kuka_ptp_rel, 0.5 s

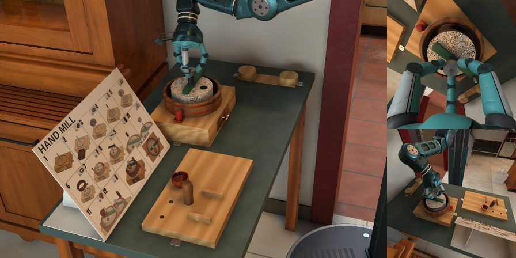R joints 34 53 42 39 -108 76, 559 -240 991, 0 0 -100, -20 -98 0, 31, tips 0 -24 152, 20 11 153, -21 12 153. Torso joints 775. Base. Camera 504 1232 1785, 3 -82 -57, -100 0 -6

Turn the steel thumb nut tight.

PTP_REL {A1 -1.15, A2 -15.07, A3 30.23, A4 -8.72, A5 21.87, A6 53.30}
GRIP(12.4)
SET_thumb({thumb_x 0.0, thumb_y 15.4, thumb_z -6.9})
SET_index({index_x -16.3, index_y -9.1, index_z -10.0})
SET_middle({middle_x 18.3, middle_y -10.8, middle_z -10.6})
